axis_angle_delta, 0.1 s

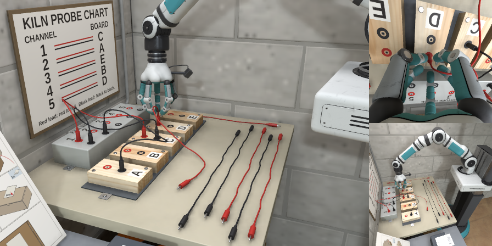R 675 13 84, -7 12 -99, 55 83 6, 30, tips 0 -22 146, 22 -7 146, 13 19 146, -14 19 145, -22 -7 145. Base. Camera 34 858 468, 50 -78 -38, -84 -54 0

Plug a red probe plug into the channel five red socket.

position: 0.0 0.1 5.7; rotation: -0.85 -0.52 0.00 3.0; gripper: 3.4; thumb: 0.0 -0.2 0.1; index: 0.1 -0.1 0.1; middle: 0.1 0.1 0.0; ring: 0.0 0.1 0.1; little: -0.1 -0.1 0.1
base: 0.0 0.0 0.0
